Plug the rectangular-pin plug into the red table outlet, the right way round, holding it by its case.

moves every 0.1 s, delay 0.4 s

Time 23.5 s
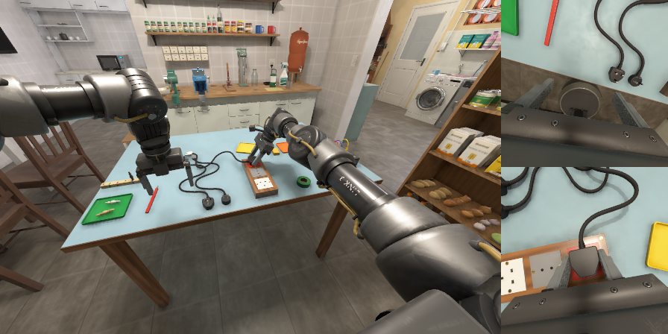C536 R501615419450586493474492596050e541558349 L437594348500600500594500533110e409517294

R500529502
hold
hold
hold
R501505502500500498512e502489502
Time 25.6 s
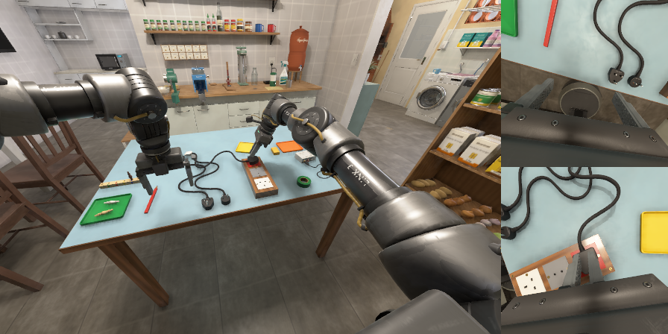C537 R500606418455589497494500600014e541546347 L437594348500600500594500533110e409516293

hold
hold
R500501499
hold
R501501500
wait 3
R500503500
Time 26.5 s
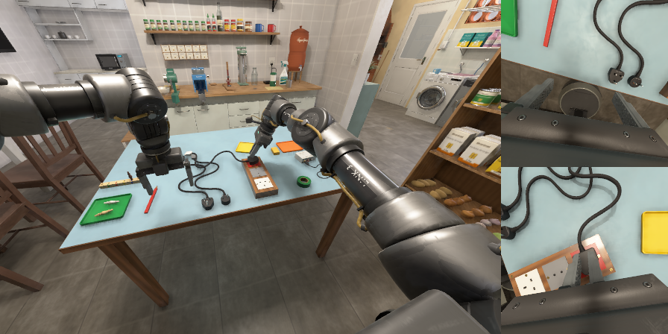C537 R500607418455589497494500600014e541546347 L437594348500600500594500533110e409517293

R500509500500501500500
R499514500
R499515500
R500516500
R500521500
R500525501499500499500
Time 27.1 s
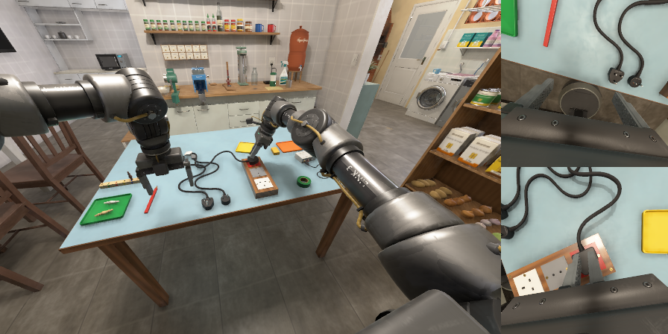C537 R500609418455589497494500600014e541547347 L437594348500600500594500533110e409517293

R500527501
R499526501
R499528501
R499529501
hold
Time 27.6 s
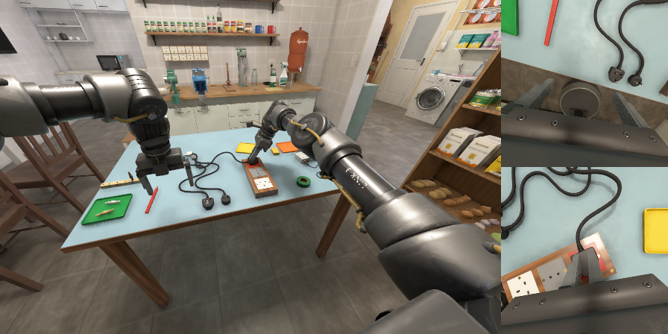C536 R500611420454589499495498600014e541550349 L437594348500600500594500533110e409517294

hold
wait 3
R500500502
R500496499499499498540
R500494499501494500540
R502493497503490502540
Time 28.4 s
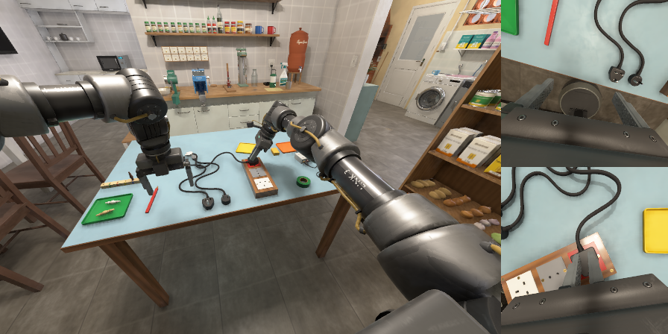C536 R500611420453588499495498600014e541551349 L437594348500600501594500533110e409517295

R503493498504487504540
R503499500504487504500
R502507501502491503500
R501511500501495502500
R500511499501498501500
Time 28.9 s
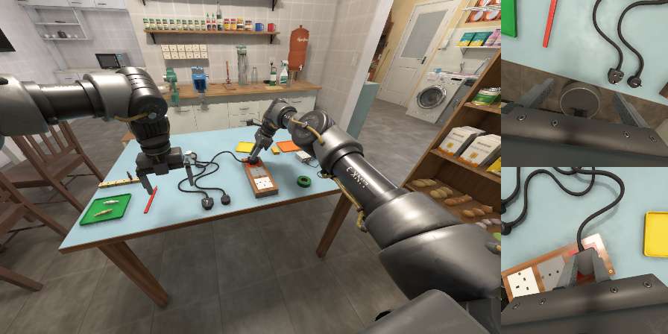C537 R500609418453588496488498599034e542548347 L437594348500600500595500533110e409516293

R500509499501499500500
R500506500
hold
R499501500
R499500499500500500496
